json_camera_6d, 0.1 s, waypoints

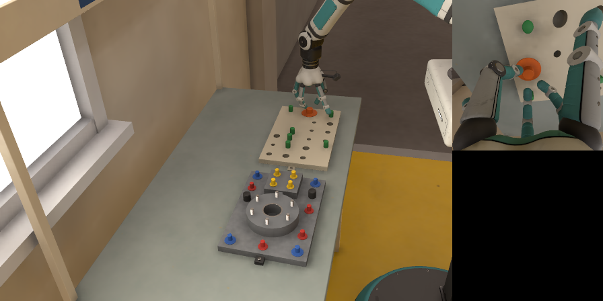R 317 -184 1787, 8 82 56, -98 17 -10, 38, tips 0 -27 147, 107 -35 134, 16 22 147, -16 22 147, -113 -37 129. Base. Camera 942, -8 -82 -56
{"arm": {"position": [0.317, -0.184, 1.787], "rotation": [0.180, 0.543, -0.820, -0.980, 0.167, -0.104], "gripper": 0.038, "thumb": [0.000, -0.027, 0.147], "index": [0.107, -0.035, 0.134], "middle": [0.016, 0.022, 0.147], "ring": [-0.016, 0.022, 0.147], "little": [-0.113, -0.037, 0.129]}, "base": [0.000, 0.000, 0.000]}

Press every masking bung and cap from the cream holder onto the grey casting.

{"arm": {"position": [0.318, -0.166, 1.798], "rotation": [0.180, 0.543, -0.820, -0.980, 0.167, -0.104], "gripper": 0.026, "thumb": [0.000, -0.020, 0.147], "index": [0.113, -0.037, 0.129], "middle": [0.012, 0.017, 0.147], "ring": [-0.012, 0.017, 0.147], "little": [-0.113, -0.037, 0.129]}, "base": [0.000, 0.000, 0.000]}
